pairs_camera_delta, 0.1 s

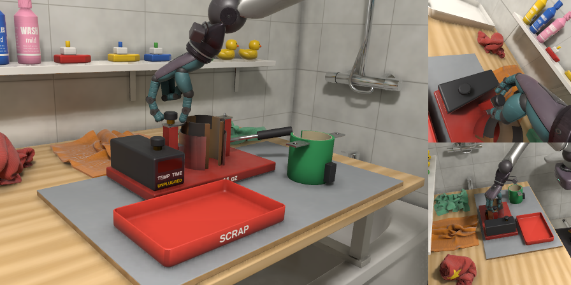R -91 -56 840, -2 97 26, -96 -9 27, 37, tips 15 21 125, 24 72 125, 7 72 126, -10 40 64, -22 39 59. Camera 324, 4 -96 -26

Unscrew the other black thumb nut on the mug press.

position x=-1 y=-6 z=+2 rotation rx=-0.7 ry=+29.7 rz=+9.1 grip=-1 thumb thumb_x=+0 thumb_y=+0 thumb_z=+0 index index_x=+0 index_y=-1 index_z=+0 middle middle_x=+0 middle_y=+0 middle_z=+0 ring ring_x=+0 ring_y=+0 ring_z=+1 little little_x=+0 little_y=+0 little_z=+1
